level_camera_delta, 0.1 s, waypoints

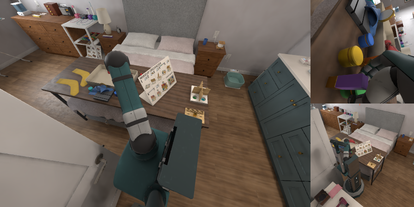R -247 791 625, 26 91 31, -77 0 64, 38, tips 15 19 124, 21 72 125, 4 72 126. Base. Head -70 55. Camera 1648, 0 82 57, 100 0 0

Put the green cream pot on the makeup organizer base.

R500496500500502501485t501509499i499493499m500497499 B499500500 E505502
